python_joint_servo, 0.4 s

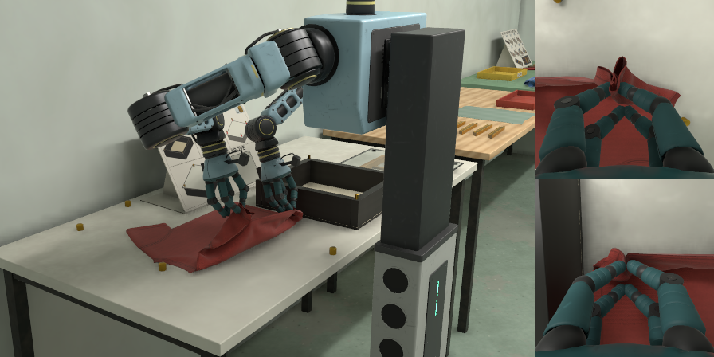R joints 75 31 -117 99 93 -67 -24, 311 -111 853, -37 0 -93, -1 100 0, 0, tips 18 -6 132, 19 10 131, -19 5 132, -19 -5 132. L joints 59 45 -88 115 78 -86 -20, 306 135 918, -30 0 -95, -1 100 0, 0, tips 19 -2 129, 19 -19 130, -19 -5 132, -19 5 132. Torso joints 810. Base. Camera -606 1277 1446, 55 -78 -30, -82 -58 0
right.servo_j([1.313, 0.534, -2.039, 1.721, 1.620, -1.161, -0.426])
right.gripper.move(0.000)
right.move_thumb(0.018, -0.006, 0.132)
right.move_index(0.019, 0.010, 0.131)
right.move_middle(-0.019, 0.005, 0.132)
right.move_ring(-0.019, -0.005, 0.132)
left.servo_j([1.032, 0.791, -1.544, 2.009, 1.363, -1.510, -0.341])
left.gripper.move(0.000)
left.move_thumb(0.019, -0.002, 0.129)
left.move_index(0.019, -0.019, 0.130)
left.move_middle(-0.019, -0.005, 0.132)
left.move_ring(-0.019, 0.005, 0.132)
torso.move(0.810)
base.move(0.000, 0.000, 0.000)

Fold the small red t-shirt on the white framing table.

right.servo_j([1.322, 0.559, -2.066, 1.809, 1.529, -1.118, -0.336])
right.move_thumb(0.018, 0.012, 0.123)
right.move_index(0.019, -0.015, 0.118)
right.move_middle(-0.019, -0.019, 0.117)
right.move_ring(-0.019, 0.019, 0.117)
left.servo_j([0.992, 0.870, -1.608, 2.148, 1.239, -1.427, -0.191])
left.move_thumb(0.019, -0.012, 0.123)
left.move_index(0.019, -0.001, 0.123)
left.move_middle(-0.019, 0.019, 0.117)
left.move_ring(-0.019, -0.019, 0.117)
